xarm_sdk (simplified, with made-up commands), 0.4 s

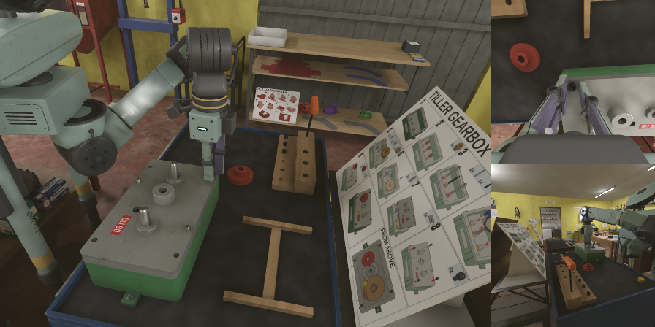R 542 -147 105, 0 1 -100, -30 -95 -1, 19. Base. Camera 558 -651 480, 9 81 -58, 100 -7 6
arm.set_servo_cartesian([541.7, -147.1, 104.5, -179.2, 0.0, -17.6])
arm.set_gripper_position(133)
base.move(0.0, 0.0, 0.0)

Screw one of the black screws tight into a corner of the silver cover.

arm.set_servo_cartesian([541.9, -146.2, 104.6, -179.4, -0.1, 39.1])
base.move(0.0, 0.1, 0.0)
